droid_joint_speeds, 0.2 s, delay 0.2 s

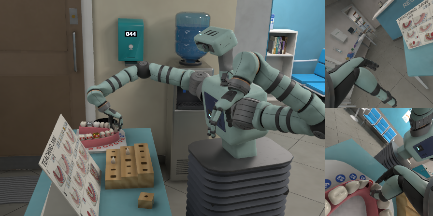R joints 97 67 -102 72 -87 119 -1, 490 -333 68, 0 0 -100, -93 37 0, 10, tips 13 23 104, 14 54 105, 6 38 53. L joints 122 132 -67 127 139 -123 93, 318 448 360, 0 -1 -100, -86 -50 0, 81, tips 13 10 103, 18 -89 104, 3 -90 105. Torso joints 184. Base. Camera 770 1309 736, -29 -90 -32, -96 29 3

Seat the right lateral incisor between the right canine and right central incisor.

[0.30, -0.13, 0.14, 0.25, 0.02, 0.18, 0.30, 0.79, 0.000, 0.000, 0.000, -0.005, -0.003, 0.000, 0.000, 0.002, 0.012, 0.00, -0.01, -0.01, 0.00, -0.01, 0.00, 0.00, 0.00, 0.000, 0.000, 0.000, 0.000, 0.000, 0.000, 0.000, 0.000, 0.000, 0.000, 0.000, 0.000, 0.00]
